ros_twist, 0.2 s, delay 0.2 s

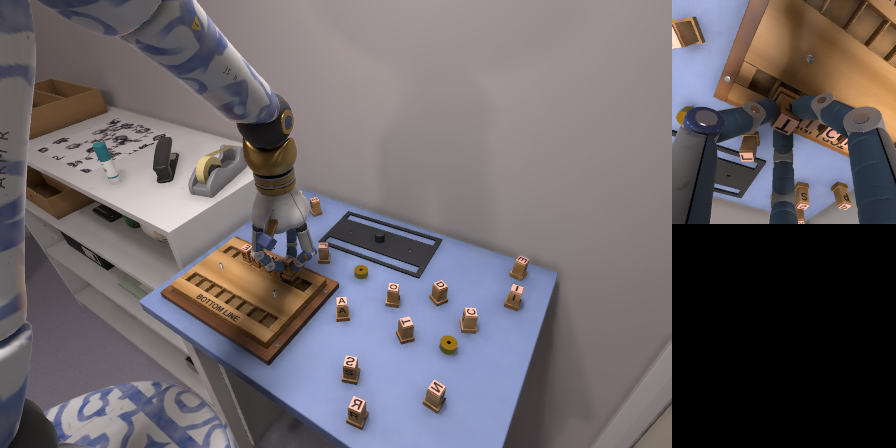R 469 104 73, 0 0 -100, -1 100 0, 16, tips 0 -15 145, 15 8 145, -15 8 146. Base. Camera 131 -263 510, 64 49 -60, 57 -82 -6

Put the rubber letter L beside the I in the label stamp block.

twist: {linear: {x: -0.001, y: 0.001, z: -0.036}, angular: {x: 0.00, y: 0.00, z: 0.00}}
gripper: {position: 0.001}
thumb: {thumb_x: 0.000, thumb_y: 0.000, thumb_z: 0.000}
index: {index_x: 0.000, index_y: 0.000, index_z: 0.000}
middle: {middle_x: 0.000, middle_y: 0.000, middle_z: 0.000}
cmd_vel: {linear: {x: 0.000, y: 0.000}, angular: {z: 0.00}}
